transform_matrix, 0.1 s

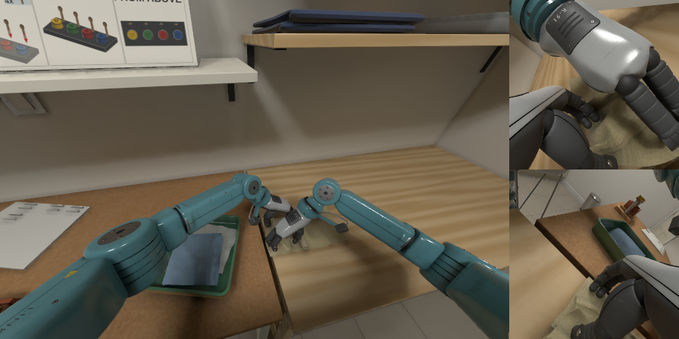R 439 -171 15, 1 0 -100, -7 100 0, 55, tips 15 12 124, 21 82 125, 4 82 125. L 521 -173 15, 0 -1 -100, -8 100 -1, 55, tips 15 -12 124, 21 -82 125, 4 -82 125. Base. Head -12 38. Camera 185 -17 535, 77 -16 -62, -21 -98 0
right matrix: -0.997 -0.073 0.005 0.439 -0.073 0.997 0.004 -0.171 -0.006 0.004 -1.000 0.015; gripper: 0.055; thumb: 0.015 0.012 0.124; index: 0.021 0.082 0.125; middle: 0.004 0.082 0.125
left matrix: -0.997 -0.076 0.003 0.521 -0.076 0.997 -0.011 -0.173 -0.002 -0.012 -1.000 0.015; gripper: 0.055; thumb: 0.015 -0.012 0.124; index: 0.021 -0.082 0.125; middle: 0.004 -0.082 0.125
base: 0.000 0.000 0.000
head: -0.209 0.664

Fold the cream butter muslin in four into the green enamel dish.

right matrix: -0.997 -0.072 0.002 0.438 -0.072 0.997 0.010 -0.174 -0.002 0.010 -1.000 0.012; thumb: 0.016 0.012 0.125
left matrix: -0.997 -0.075 0.002 0.520 -0.075 0.997 -0.007 -0.174 -0.001 -0.007 -1.000 0.014; gripper: 0.056; middle: 0.004 -0.084 0.125
head: -0.212 0.664
